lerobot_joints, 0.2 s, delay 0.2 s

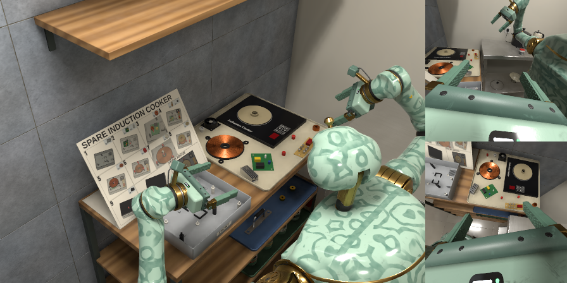R joints 11 87 64 133 -121 128 -28, 367 -375 305, 68 8 -73, 36 -90 24, 110. L joints 59 30 -13 116 -90 93 -61, 431 84 267, -16 -98 -13, -98 17 -8, 110. Torso joints 220. Base. Camera -165 736 1079, 55 -57 -61, -72 -70 1
{"right_j1.pos": 10.7, "right_j2.pos": 86.7, "right_j3.pos": 64.5, "right_j4.pos": 133.2, "right_j5.pos": -120.8, "right_j6.pos": 127.9, "right_j7.pos": -28.3, "right_grip.pos": 100, "left_j1.pos": 59.2, "left_j2.pos": 29.6, "left_j3.pos": -13.1, "left_j4.pos": 115.8, "left_j5.pos": -89.8, "left_j6.pos": 93.1, "left_j7.pos": -61.2, "left_grip.pos": 100, "t1.pos": 220.1, "forward.pos": 0.0, "left.pos": 0.0, "turn_left.pos": 0.0}

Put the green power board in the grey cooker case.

{"right_j1.pos": 10.7, "right_j2.pos": 86.7, "right_j3.pos": 64.5, "right_j4.pos": 133.2, "right_j5.pos": -120.8, "right_j6.pos": 127.9, "right_j7.pos": -28.3, "right_grip.pos": 100, "left_j1.pos": 59.2, "left_j2.pos": 29.6, "left_j3.pos": -13.1, "left_j4.pos": 115.8, "left_j5.pos": -89.7, "left_j6.pos": 93.1, "left_j7.pos": -61.2, "left_grip.pos": 100, "t1.pos": 220.1, "forward.pos": 48.9, "left.pos": -29.2, "turn_left.pos": -0.1}
